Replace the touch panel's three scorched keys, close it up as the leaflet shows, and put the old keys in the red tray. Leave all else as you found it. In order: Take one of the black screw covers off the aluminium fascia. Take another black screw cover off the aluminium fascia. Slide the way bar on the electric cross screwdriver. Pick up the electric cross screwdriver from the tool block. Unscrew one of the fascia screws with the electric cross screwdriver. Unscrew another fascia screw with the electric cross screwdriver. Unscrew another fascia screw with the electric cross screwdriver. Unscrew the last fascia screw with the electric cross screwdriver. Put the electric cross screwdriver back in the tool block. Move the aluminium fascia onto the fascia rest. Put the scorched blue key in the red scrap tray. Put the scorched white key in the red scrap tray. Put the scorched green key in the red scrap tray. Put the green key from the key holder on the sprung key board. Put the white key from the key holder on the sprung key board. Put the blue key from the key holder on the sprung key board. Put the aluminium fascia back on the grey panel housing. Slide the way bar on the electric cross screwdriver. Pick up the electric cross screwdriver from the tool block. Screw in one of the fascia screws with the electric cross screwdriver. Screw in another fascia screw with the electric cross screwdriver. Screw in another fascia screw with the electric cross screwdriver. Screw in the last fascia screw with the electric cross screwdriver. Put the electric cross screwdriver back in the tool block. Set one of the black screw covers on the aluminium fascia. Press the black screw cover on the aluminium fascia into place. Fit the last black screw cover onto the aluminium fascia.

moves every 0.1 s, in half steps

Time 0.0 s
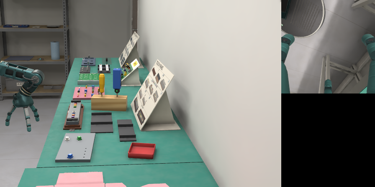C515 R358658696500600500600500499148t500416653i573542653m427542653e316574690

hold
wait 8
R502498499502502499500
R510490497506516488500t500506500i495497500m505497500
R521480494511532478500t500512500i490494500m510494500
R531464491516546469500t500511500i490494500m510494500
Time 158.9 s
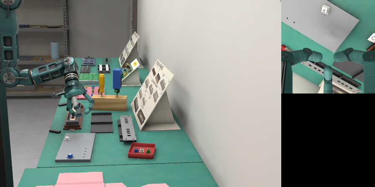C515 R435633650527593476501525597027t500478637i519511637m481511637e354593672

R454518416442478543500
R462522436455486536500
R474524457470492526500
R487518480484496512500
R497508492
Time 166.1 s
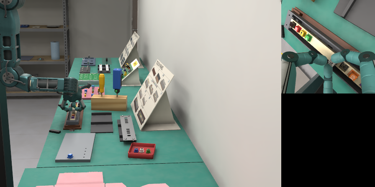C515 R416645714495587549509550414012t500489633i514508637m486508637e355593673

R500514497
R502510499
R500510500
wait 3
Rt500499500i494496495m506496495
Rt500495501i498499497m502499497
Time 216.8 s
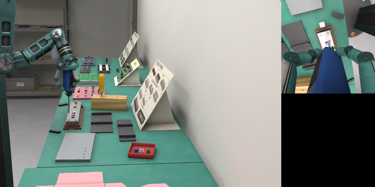C515 R416609687500600500421500561039t500476651i525514652m473516652e350577667

R488476614502446499500
R486482618503444500500
R485488619501442502500
R486492618501444502500
R488496620501442502500
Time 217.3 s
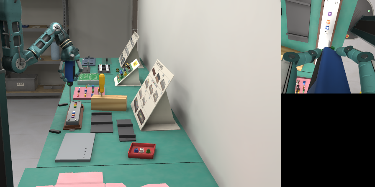C515 R413605717500600499401500517039t500476651i525514652m473516652e360578674

R488500620501442502500
R486504618503444500500
R486508618503444500500
R487516612503446500500
R488522601503450500500
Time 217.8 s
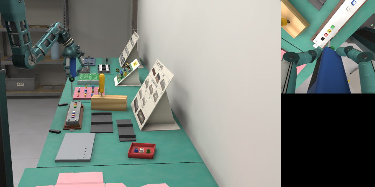C515 R409607747500600499406500467039t500476651i525514652m473516652e367576688

R492528573503464500500
R496528544503478500500
R499518518503490500500
R499506506
hold
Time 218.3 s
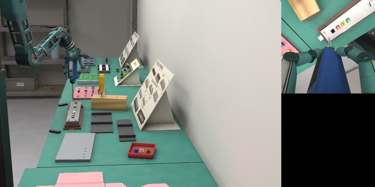C515 R408612758500600500413500450039t500476651i525514652m473516652e368575692

hold
R501508502
R502516503
R501518502
R500514500
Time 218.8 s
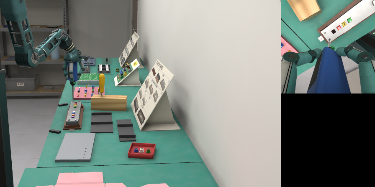C515 R409615758500600500413500450039t500476651i525514652m473516652e368575691

R499512498
R500516500
hold
hold
hold
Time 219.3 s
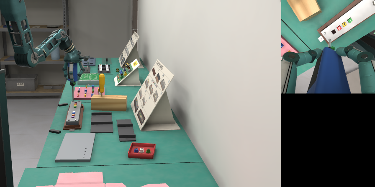C515 R409615758500600500413500450039t500477651i525514652m473516652e368575692

hold
hold
hold
hold
hold
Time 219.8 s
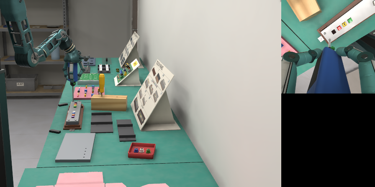C515 R409616758500600500413500450039t500477651i525514652m473516652e368575692

R499516498
hold
hold
R500516500
hold
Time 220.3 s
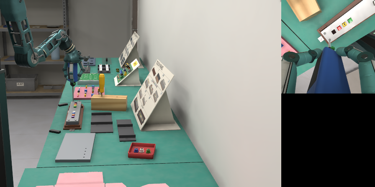C515 R409616758500600500413500450039t500477651i525514652m473516652e368575692

R500516500
R500518500
hold
hold
hold
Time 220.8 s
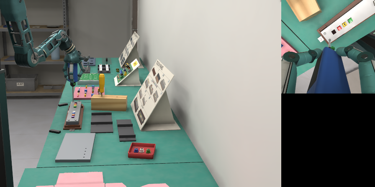C515 R409616758500600500413500450039t500477651i525514652m473516652e368575692

R499518498
hold
hold
R500518500
R500520500
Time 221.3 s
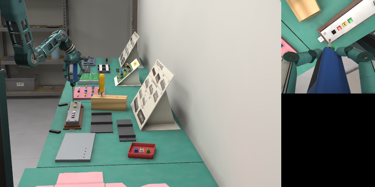C515 R409616758500600500413500450039t500477651i525514652m473516652e368575692

hold
hold
hold
hold
hold
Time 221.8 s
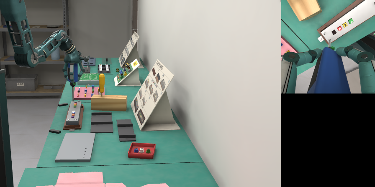C515 R409616758499600500414500449039t500477651i525514652m473515652e368575691

hold
hold
hold
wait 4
R497512500500502500500
R497506500500498500500
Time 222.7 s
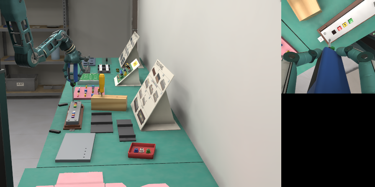C515 R409616758499600500414499449039t500476651i525514652m473515652e368575692

R498504501502492499500
R497500500502488499500
R497492500
R500484500
R514478502502504499500
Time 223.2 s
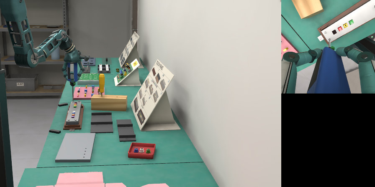C515 R408615759500600500418500443039t500476651i525514652m473516652e368576691

R527480502500508500500
R538488503500510500500
R541500503500512500500
R528508500
R511510501500504500500
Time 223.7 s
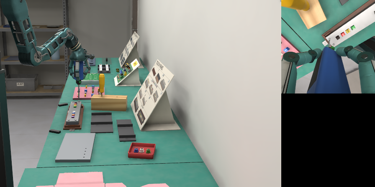C515 R417614759500600500414500450039t500476651i525514652m473516652e371574694

R500512500
R497512500
R499512498
R500514500
R500514500
